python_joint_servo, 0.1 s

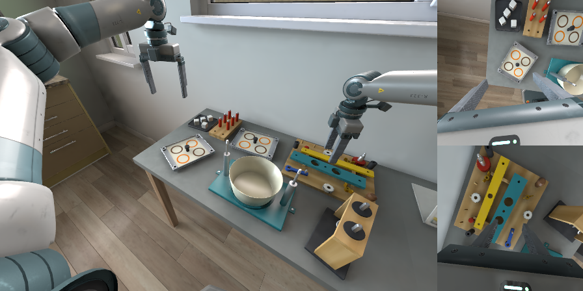R joints 113 32 -123 84 -72 77 -45, 688 -268 142, 0 -10 -100, -100 1 0, 70. L joints 118 44 -105 72 -73 100 -152, 679 387 312, 0 0 -100, 0 -100 0, 128. Torso joints 639. Base. Head 16 41. Camera 137 24 572, 72 21 -66, 28 -96 0
right.servo_j([1.979, 0.561, -2.148, 1.469, -1.250, 1.343, -0.793])
right.gripper.move(0.070)
left.servo_j([2.058, 0.762, -1.830, 1.263, -1.265, 1.753, -2.657])
left.gripper.move(0.128)
torso.move(0.639)
base.move(0.000, 0.000, 0.000)
head.move(0.280, 0.714)

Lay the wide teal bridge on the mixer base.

right.servo_j([1.924, 0.579, -2.170, 1.368, -1.214, 1.282, -0.717])
